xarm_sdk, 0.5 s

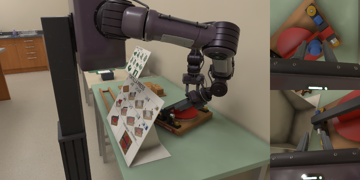R 399 -88 956, -56 55 -61, 82 28 -50, 31. L 561 38 949, 0 0 -100, 90 -44 0, 42. Base. Camera -99 -824 1396, 32 87 -37, 94 -35 -2
right.set_servo_cartesian([398.7, -88.2, 956.5, -140.7, -37.6, 82.1])
right.set_gripper_position(242)
left.set_servo_cartesian([560.8, 37.7, 949.0, 179.9, -0.1, 64.0])
left.set_gripper_position(327)
base.move(0.0, 0.0, 0.0)

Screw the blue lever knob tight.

right.set_servo_cartesian([398.7, -88.2, 956.5, -140.7, -37.5, 82.1])
left.set_servo_cartesian([560.5, 37.5, 949.0, 180.2, -0.1, 90.4])
left.set_gripper_position(0)
